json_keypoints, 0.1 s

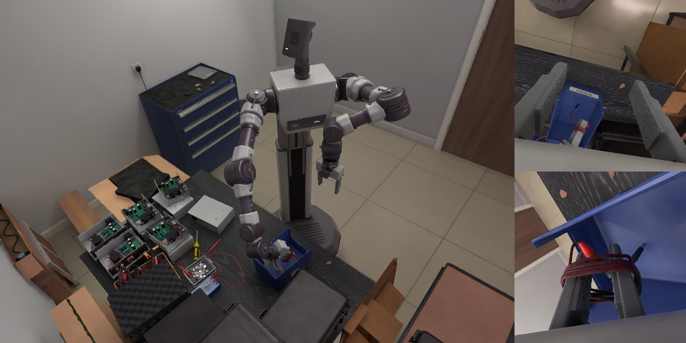R 562 -189 836, -18 63 -75, 21 -72 -66, 21. L 388 23 1039, -1 0 -100, 80 60 0, 75. Camera 1339 -362 2102, -73 7 -68, 18 98 -9
{"right": {"points": [583.7, -265.2, 926.2, 557.8, -174.5, 849.3, 566.5, -204.1, 822.4]}, "left": {"points": [389.0, 23.3, 1158.5, 426.1, 51.7, 1038.3, 350.5, -5.1, 1038.7]}}

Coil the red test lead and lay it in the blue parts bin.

{"right": {"points": [580.8, -260.0, 920.6, 556.0, -174.4, 837.5, 565.2, -206.1, 812.5]}, "left": {"points": [388.9, 23.5, 1159.1, 426.1, 51.7, 1038.9, 350.4, -5.1, 1039.3]}}
